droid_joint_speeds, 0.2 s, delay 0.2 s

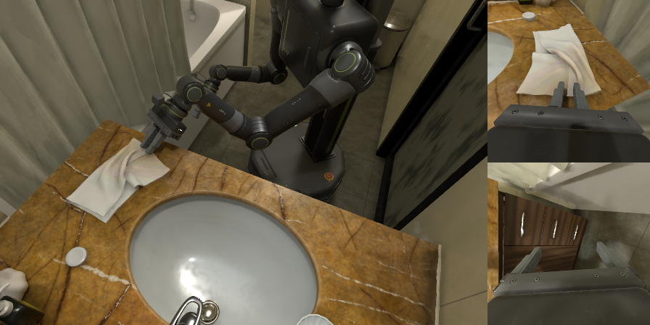R joints -5 1 112 34 -62 26, 493 -150 569, 67 47 -57, -19 -63 -75, 110. L joints 48 -4 93 -25 -91 -158, 711 178 827, 76 27 -60, 34 -94 0, 18. Torso joints 473. Camera 679 778 1527, -25 -53 -81, -93 37 4

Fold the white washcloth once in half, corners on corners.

[0.00, 0.00, 0.00, 0.00, 0.00, 0.00, 0.00, 0.00, -0.01, -0.01, -0.01, 0.01, 0.00, 0.84, 0.000]
